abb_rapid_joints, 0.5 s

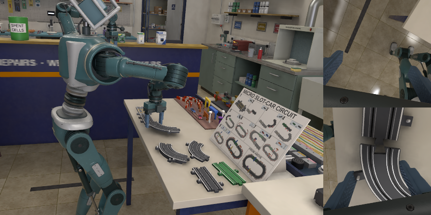R joints 91 56 -117 132 -108 70 -16, 311 -202 29, 0 0 -100, 100 8 0, 73. L joints 13 129 -9 108 128 -85 9, 327 446 320, 0 0 -100, 0 -100 0, 110. Torso joints 432. Base. Camera -359 -1364 581, 49 81 -33, 86 -50 6
T_ROB_R: MoveAbsJ [90.9,55.6,-117.4,131.6,-107.8,69.8,-15.7], vmax, fine, tool0;
T_ROB_R: g_MoveTo 73.0;
T_ROB_L: MoveAbsJ [12.8,128.5,-8.8,107.6,127.7,-85.0,8.5], vmax, fine, tool0;
T_ROB_L: g_MoveTo 110.0;
Set_torso [432.0];
Set_base [0.0,0.0,0.0];

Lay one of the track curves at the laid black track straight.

T_ROB_R: MoveAbsJ [89.6,54.7,-117.7,131.1,-109.4,69.1,-15.2], vmax, fine, tool0;
T_ROB_R: g_MoveTo 61.3;
Set_base [-0.1,-0.1,0.0];
